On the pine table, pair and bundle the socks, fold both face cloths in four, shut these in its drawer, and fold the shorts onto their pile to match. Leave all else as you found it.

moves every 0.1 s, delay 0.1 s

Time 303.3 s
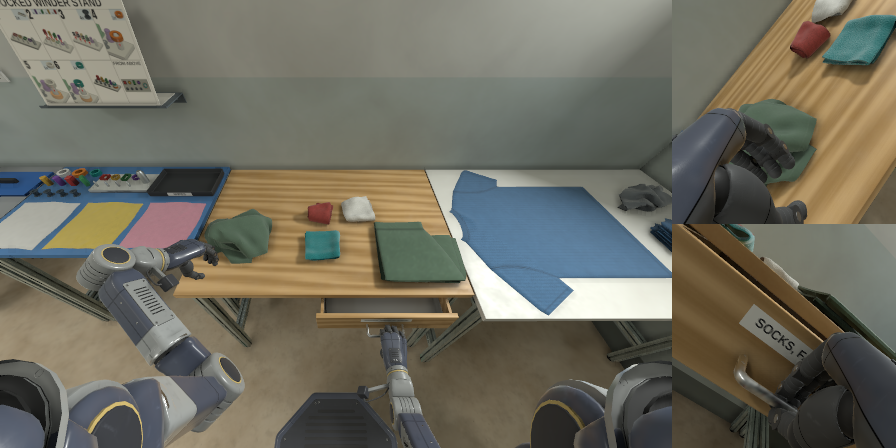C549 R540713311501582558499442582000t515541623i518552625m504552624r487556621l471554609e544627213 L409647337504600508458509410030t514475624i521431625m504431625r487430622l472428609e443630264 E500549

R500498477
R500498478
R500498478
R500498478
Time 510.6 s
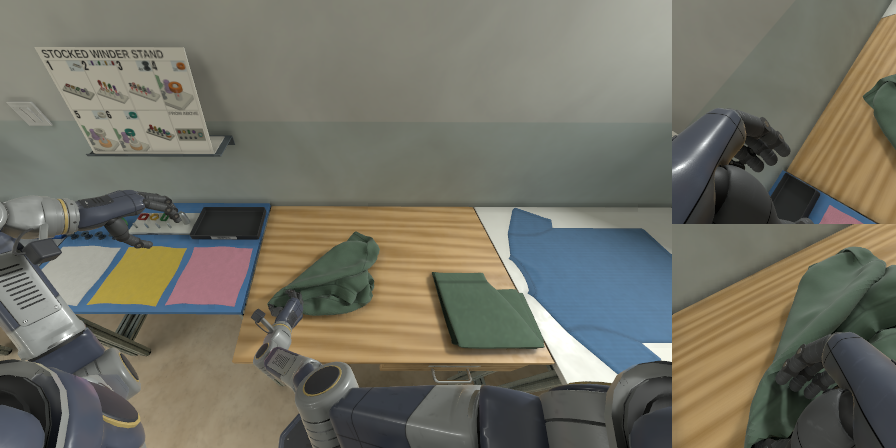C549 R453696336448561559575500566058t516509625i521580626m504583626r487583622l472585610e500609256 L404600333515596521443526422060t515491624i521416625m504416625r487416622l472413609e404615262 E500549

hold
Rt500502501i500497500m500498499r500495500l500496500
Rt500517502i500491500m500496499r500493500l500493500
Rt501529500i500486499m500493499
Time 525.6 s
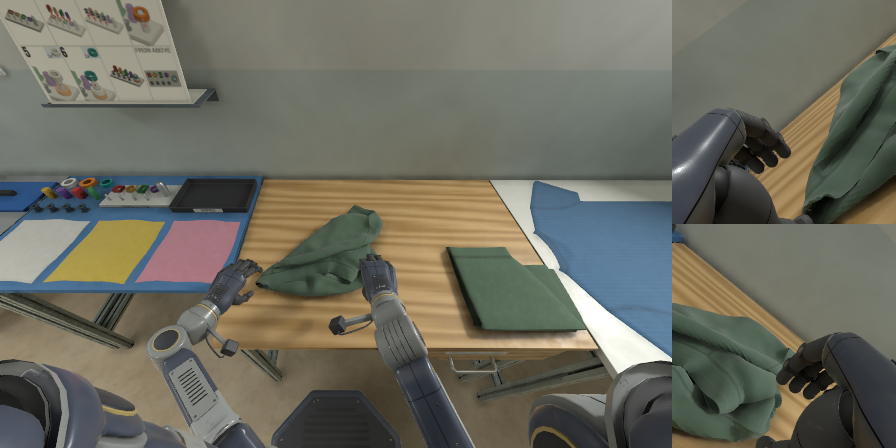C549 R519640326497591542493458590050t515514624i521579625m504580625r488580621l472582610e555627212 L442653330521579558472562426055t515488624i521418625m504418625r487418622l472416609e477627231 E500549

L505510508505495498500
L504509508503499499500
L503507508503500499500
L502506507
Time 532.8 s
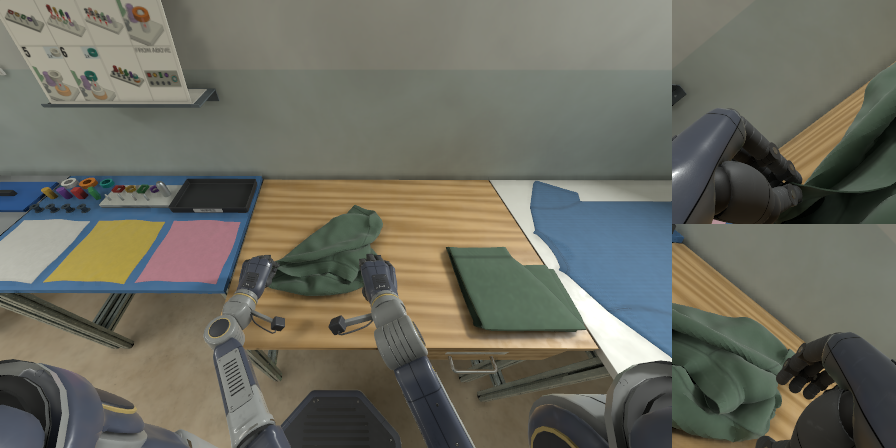C549 R519640326497591542493458590050t515514624i521579625m504580625r488580621l472582610e555627212 L454652343511574566488567427000t515461625i521450626m503453626r487453621l472451610e485622228 E500549

L500489499
L500495499
L499498499
hold
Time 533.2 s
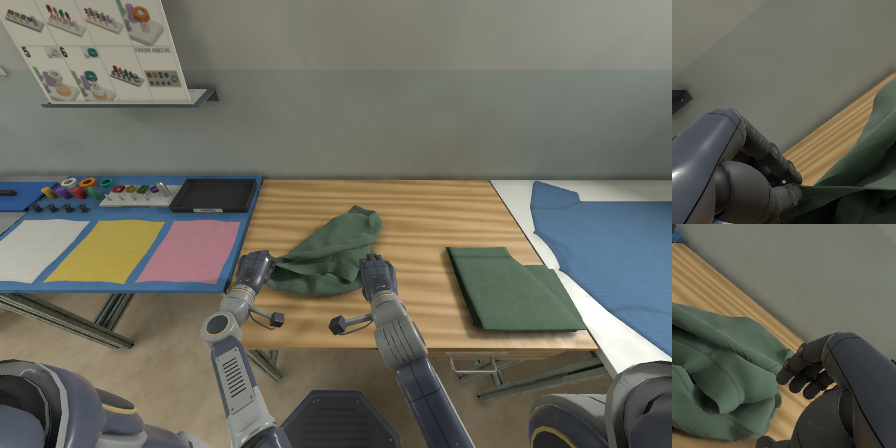C549 R519640326497591542493458590050t515514624i521579625m504580625r488580621l472582610e555627212 L454647343510574566488567426000t515461625i521450626m503453626r487453621l472451610e486621228 E500549

hold
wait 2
Le491504493
Le483506487
Le482506487
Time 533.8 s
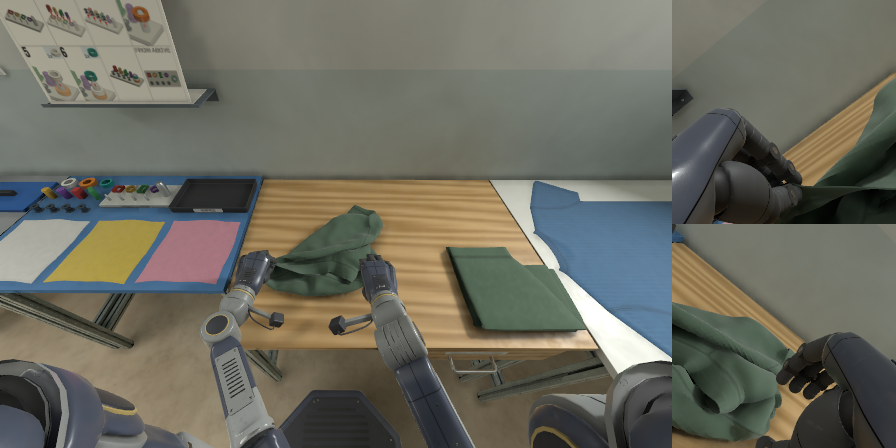C549 R519640326497591542493458590050t515514624i521579625m504580625r488580621l472582610e555627212 L454647343510574566489567426000t515461625i521450626m503453626r487453621l472451610e484622226 E500549

Le482506489
L501500499e483505489
Le483504491
R501499500 L500498499e483504492
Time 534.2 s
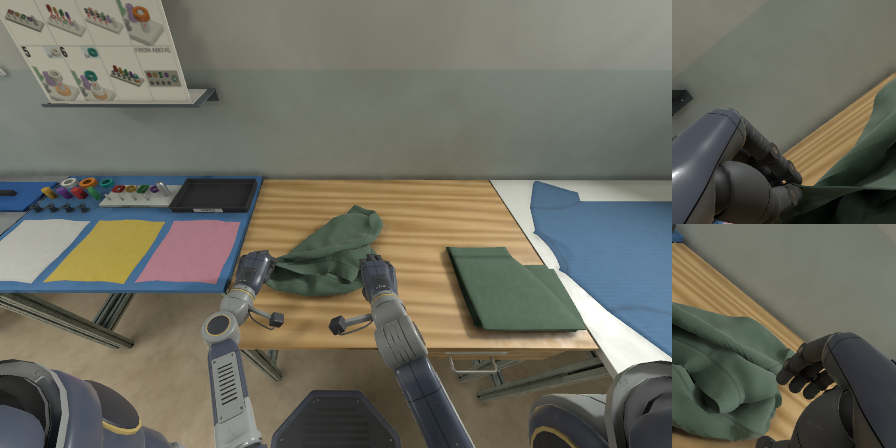C549 R519640326497591542493458590050t515514624i521579625m504580625r488580621l472582610e555627212 L454647343510574566488567427000t515461625i521450626m503453626r487453621l472451610e476625221 E500549

R504499499 L499493501499499500500e486504496
R509498498501499500500 L498486504498499500500e491504502
R515497497501498500500 L498476508497499500500e494505510
R520496496501498501500 L498467512496498501500e492507516
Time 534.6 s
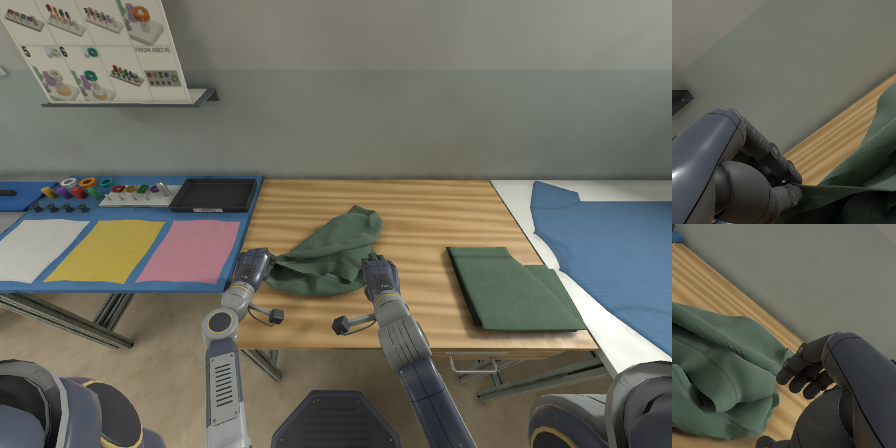C549 R522640326496590543492457590050t515514624i521579625m504580625r488580621l472582610e555626210 L453643344510576565489565425000t515461625i521450626m503453626r487453621l472451610e470627221 E500549

R521496496502498501500 L499463514496498501500e486510521
R520496497502498500500 L499462514496498500500e477512525
R517496498501498500500 L499463515496498500500
R514496498501498500500 L500464516497497500500
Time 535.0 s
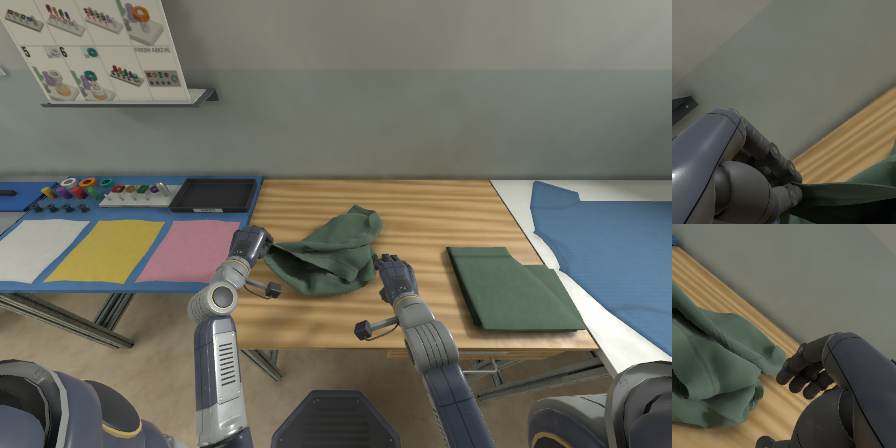C549 R531638325494589545490455589050t515514624i521579625m504580625r488580621l472582610e557623205 L453627351507580560491560421000t515461625i521450626m503453626r487453621l472451610e458632232 E500549

R513497498502499500500 L503465517499497500500
R512497498502499500500 L506465518501497500500
R511497499 L509465519501497500500
R510497499502499500500 L511465520501497499500
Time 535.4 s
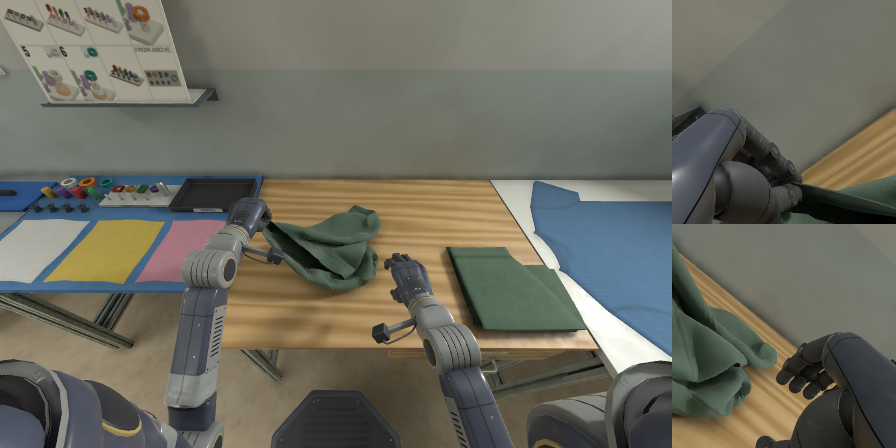C549 R537636324493588547488453587050t515514624i521579625m504580625r488580621l472582610e559622204 L454612359504581559494559420000t515461625i521450626m503453626r487453621l472451610e431631250 E500549

R509497499 L512465520502497499500
R508497499502499500500 L513465518502497500500
R505497498 L512464514
R503498498501499500500 L511463510502498500500
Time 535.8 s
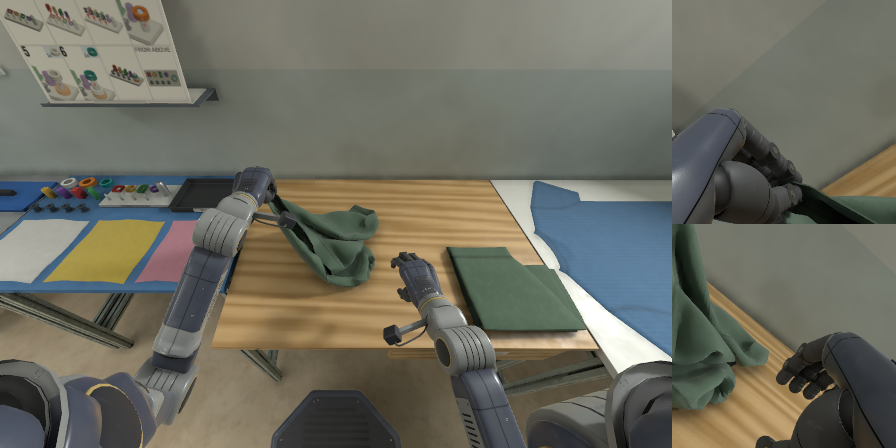C549 R540635324492587549486451586050t515514624i521579625m504580625r488580621l472582610e561621202 L459598367502580560497561420000t515461625i521450626m503453626r487453621l472451610e423625267 E500549

R501497499502499501500 L510463507503497500500e495477537
R501498500501499500500 L509462505503498500500
R500498500501498500500 L509462504503498500500
R500497500501498500500 L509462504503498500500
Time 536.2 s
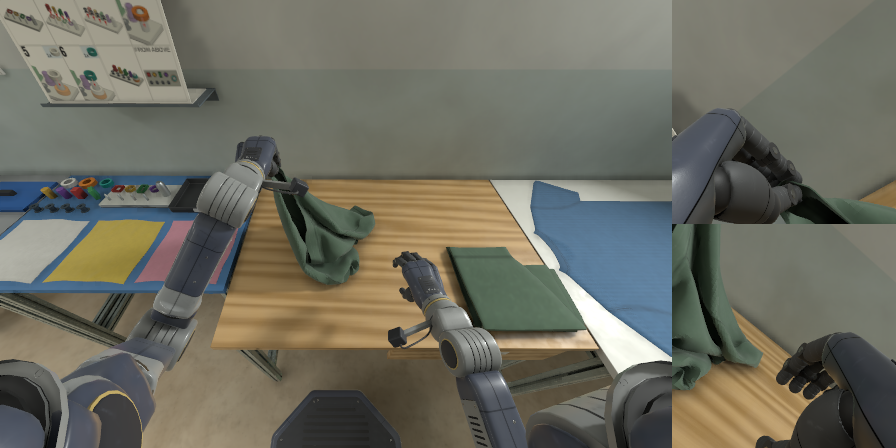C549 R541634324491586550485449585050t515514624i521579625m504580625r488580621l472582610e562621202 L463582371500578563500563422000t515461625i521450626m503453626r487453621l472451610e420614284 E500549

R500498500501498500500 L509461503503498500500
R500497501 L508460502503498500500
R500497501501499500500 L508459502503498500500e505469527
R500497502501498500500 L509459501503498501500e506468525
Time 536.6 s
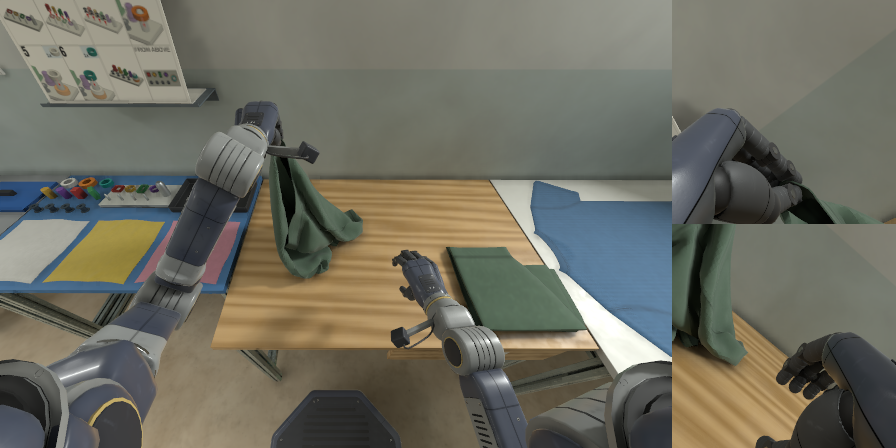C549 R541634325490586551483448584050t515514624i521579625m504580625r488580621l472582610e564621202 L467564373498575566503566425000t515461625i521450626m503453626r487453621l472451610e423603297 E500549

R500498502501498501500 L508460500503498501500e509470522
R500498501 L507463500503498500500e509472518
R501498500501499500500 L505471499503498500500e507478513
R500499500 L503481498
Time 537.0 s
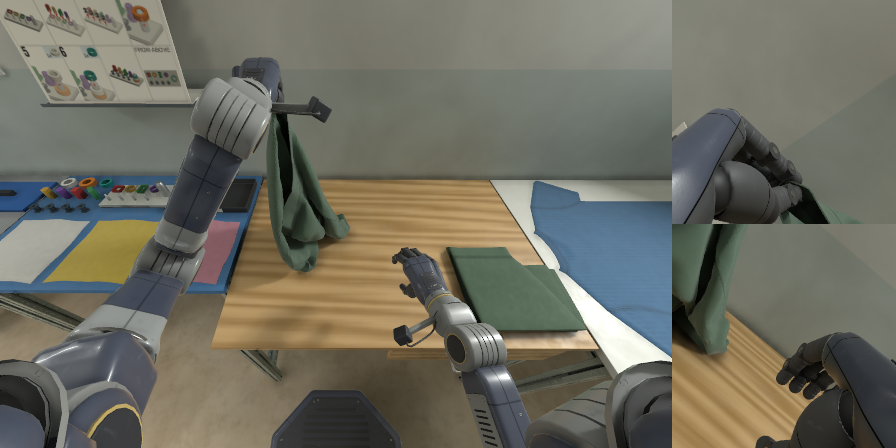C549 R540633326488585552482447583050t515514624i521579625m504580625r488580621l472582610e565622204 L471547374496572569505569428000t515461625i521450626m503453626r487453621l472451610e426590307 E500549

L502490499
hold
hold
hold
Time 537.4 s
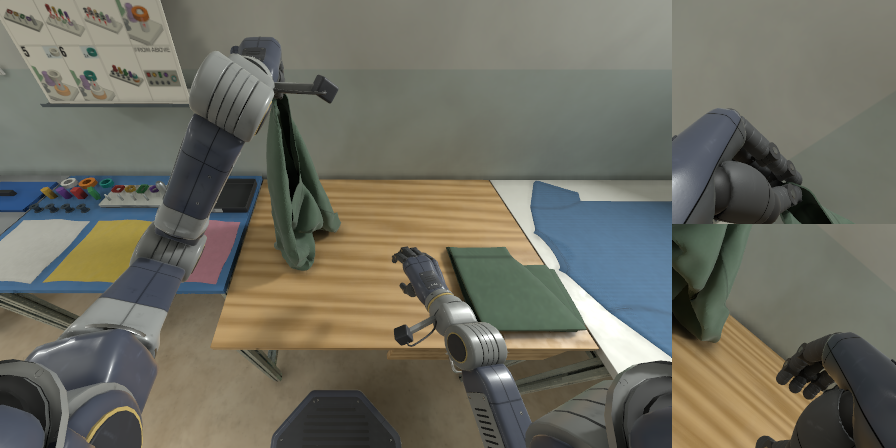C549 R541633326488585552481447582050t515514624i521579625m504580625r488580621l472582610e566622204 L472542375495571570505570429000t515461625i521450626m503453626r487453621l472451610e428585309 E500549

hold
R500497499 L500497498
R500493499e499495502 L500492498e500493500
R500487499e499487501 L500486498e499487500
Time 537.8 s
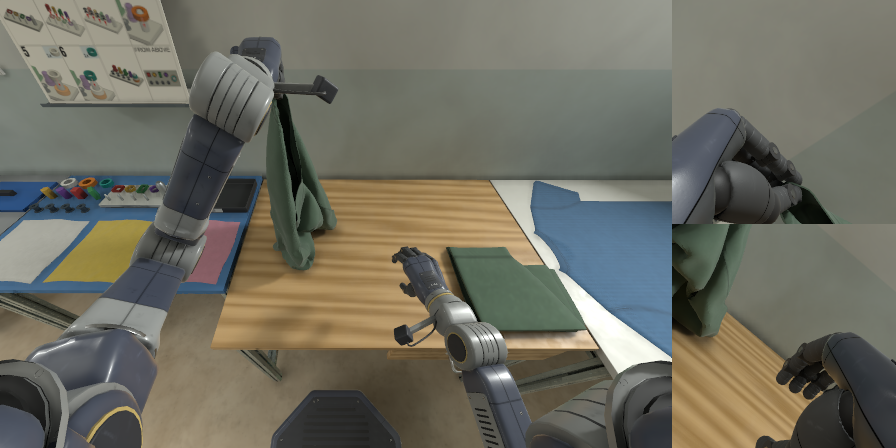C549 R541632326488585552481447582050t515514624i521579625m504580625r488580621l472582610e565621204 L472542375495571570505570429000t515461625i521450626m503453626r487453621l472451610e428584309 E500549

R500481499e499482501 L500480498e500482500
R500477498e499481502 L499476498e501478501
R500475499e499482503 L500474498e501476502
R500476499e499482503 L500476498e501477501
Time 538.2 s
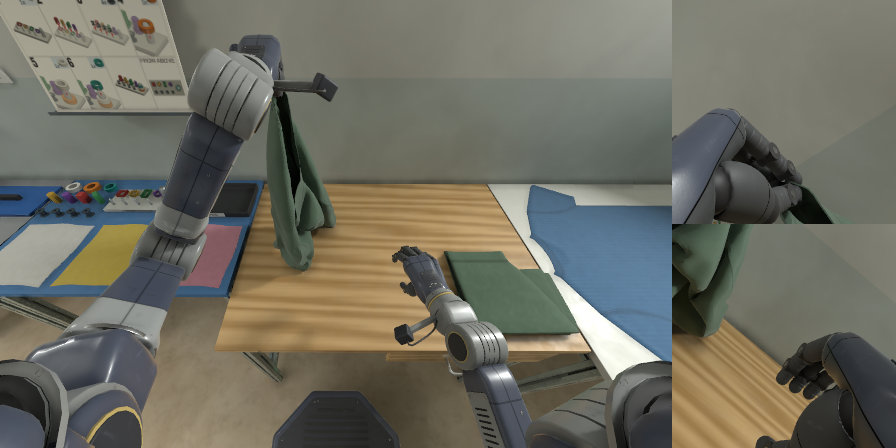C549 R541632326488585552481447582050t515514624i521579625m504580625r488580621l472582610e565622204 L472541375495571570505571429000t515461625i521450626m503453626r487453621l472451610e428585309 E500549

R500479499e500481502 L500478499e500479500
R500481499e500481501 L500480499e500481499
R500481499e500481501 L500480498e500481500
R500480499e500481502 L500479498e500480500
